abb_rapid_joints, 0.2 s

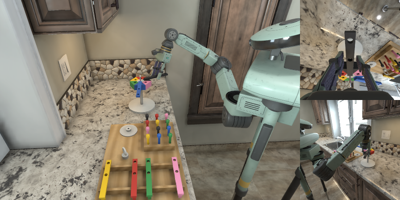R joints 63 107 -59 90 119 -99 157, 714 -48 190, 17 34 -93, -89 45 0, 36. Torso joints 601. Base. Camera 146 832 654, 49 -70 -52, -82 -57 -2
MoveAbsJ [63.1,107.0,-58.7,90.0,119.2,-99.4,157.2], vmax, fine, tool0;
g_MoveTo 35.9;
Set_torso [601.4];
Set_base [0.0,0.0,0.0];

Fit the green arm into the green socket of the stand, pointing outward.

MoveAbsJ [62.0,108.2,-57.7,87.7,120.1,-101.1,156.3], vmax, fine, tool0;
